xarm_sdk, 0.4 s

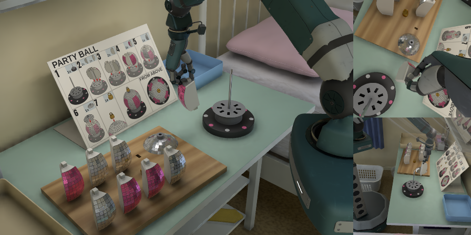R 376 -467 201, -54 -27 -80, 70 37 -60, 0, tips 17 50 120, 17 71 108, 6 43 75. Base. Camera 351 734 833, 5 -84 -55, -100 -5 -1
arm.set_servo_cartesian([375.9, -466.6, 201.4, -142.9, -0.5, 117.6])
arm.set_gripper_position(0)
arm.move_thumb(17.2, 49.7, 120.0)
arm.move_index(16.8, 71.4, 108.1)
arm.move_middle(6.0, 43.5, 74.7)
base.move(0.0, 0.0, 0.0)

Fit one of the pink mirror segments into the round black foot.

arm.set_servo_cartesian([325.0, -526.9, 199.2, -142.8, -0.3, 70.2])
arm.move_thumb(18.6, 57.3, 116.6)
arm.move_index(16.5, 68.7, 107.8)
arm.move_middle(6.0, 42.8, 74.0)
